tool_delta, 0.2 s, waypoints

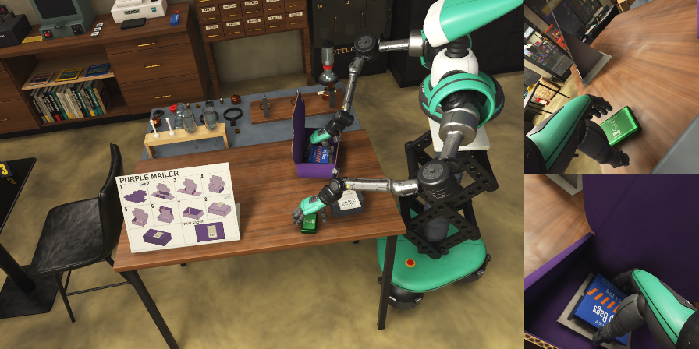R 96 1238 1447, -1 100 5, -98 -2 20, 96, tips 15 -9 124, 21 102 126, 4 102 126, -12 103 122, -28 100 104. L 33 1237 1076, -3 100 -3, 99 2 -16, 85, tips 15 3 125, 21 -97 125, 4 -96 126, -12 -98 122, -27 -96 106. Base. Camera 2069, -8 67 73, 99 12 0

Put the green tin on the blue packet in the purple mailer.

R500500500t500501500i500500500m500500500r500500500l500500500 L501501512500500500499t500500500i500501500m500500500r500500500l499497499 B500500500
